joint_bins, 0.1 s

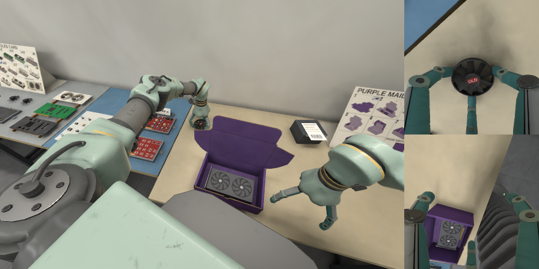R joints 83 38 -89 129 -133 111 55, 374 -140 159, 0 0 -100, -100 0 0, 142, tips 0 -82 146, 68 40 146, -68 39 147. L joints 80 31 -113 44 -96 76 2, 620 358 15, 0 0 -100, 98 21 0, 73, tips 0 50 146, 40 -23 146, -33 -18 146. Torso joints 449. Base. Head 31 49. Camera 93 40 642, 56 33 -76, 51 -86 0

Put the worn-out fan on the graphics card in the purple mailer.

128 128 128 128 128 128 128 255 128 128 128 128 128 128 128 128 128 138 133 126 140 126 134 132 104 128 128 128 128 128 128 128 128 128 128 128 128 128 128 128
